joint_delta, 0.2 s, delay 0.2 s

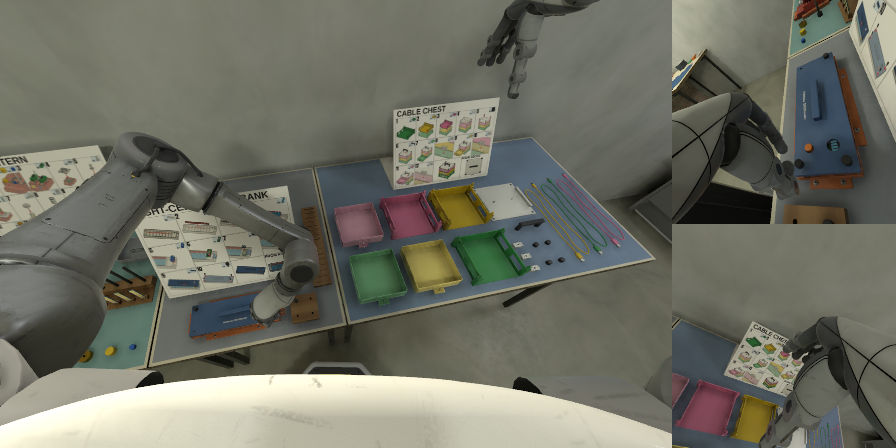R joints 69 72 -35 99 -107 89 -141, 630 -295 554, 0 0 -100, 100 0 0, 104, tips 9 -10 133, 25 112 135, 6 113 135, -11 113 131. L joints 69 30 -115 100 -94 79 34, 326 177 66, 0 0 -100, 60 -80 0, 3, tips 17 -37 122, 19 -65 124, 7 -47 80, -11 -43 71. Torso joints 877. Base. Camera 128 -1 784, 57 1 -82, 1 -100 0

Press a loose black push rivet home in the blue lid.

Rt500500500m500500500 L490498498486493492491497t501492500i501508500m500500500r500500500 B500500500
